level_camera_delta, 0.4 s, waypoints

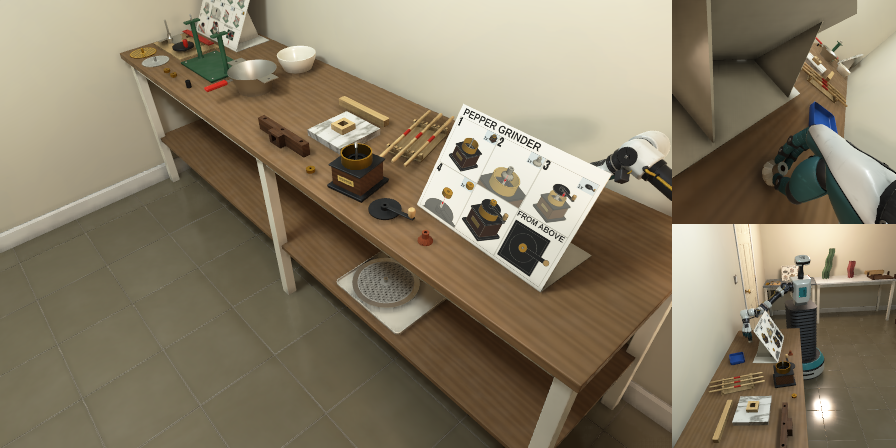R 572 861 1038, 0 100 0, -78 0 63, 11, tips 15 35 124, 24 60 125, 7 60 125, -10 40 60, -21 40 54. Base. Camera 909, -5 65 76, 100 7 0

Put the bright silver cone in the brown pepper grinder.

R499420499500500500489t501509497i499495498m500496498r500501497l500501498 B500500500
